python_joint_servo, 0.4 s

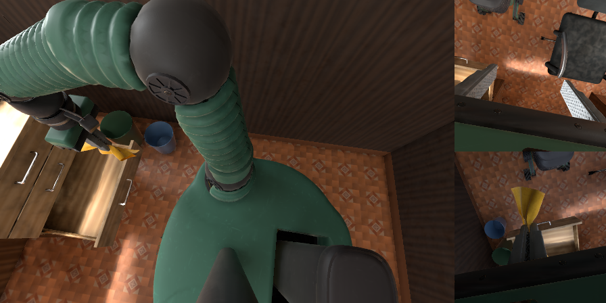R joints 28 2 25 114 -1 64 -3, 399 -217 1225, 0 0 -100, 0 100 0, 3. L joints 19 10 -3 107 1 63 -23, 411 342 1210, 0 0 -100, 0 100 0, 110. Torso joints 781. Base. Head -80 69. Camera 39 -54 1742, 6 -36 -93, -99 -17 0
right.servo_j([0.490, 0.043, 0.440, 1.987, -0.016, 1.118, -0.045])
right.gripper.move(0.003)
left.servo_j([0.339, 0.172, -0.055, 1.872, 0.011, 1.099, -0.399])
left.gripper.move(0.110)
torso.move(0.781)
base.move(0.000, 0.000, 0.000)
head.move(-1.401, 1.199)

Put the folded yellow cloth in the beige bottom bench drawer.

right.servo_j([0.492, 0.032, 0.438, 1.996, -0.011, 1.118, -0.049])
right.gripper.move(0.001)
left.servo_j([0.341, 0.163, -0.056, 1.880, 0.012, 1.098, -0.402])
base.move(0.112, -0.021, 0.000)
head.move(-1.398, 1.199)
